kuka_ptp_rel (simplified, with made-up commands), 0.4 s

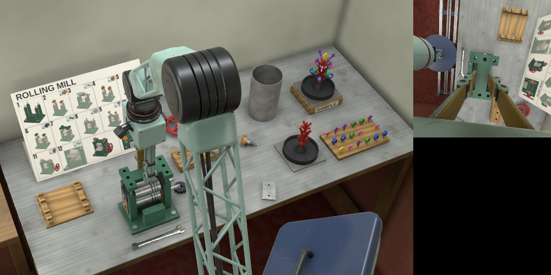R joints 95 18 119 1 44 -94, -25 -596 196, 1 0 -100, -3 -100 0, 35. Torso joints 33. Base. Camera 411 469 1611, -34 -58 -74, -88 47 4

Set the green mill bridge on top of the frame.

PTP_REL {A1 -0.11, A2 0.39, A3 0.20, A4 0.01, A5 -0.61, A6 0.10}
GRIP(25.8)
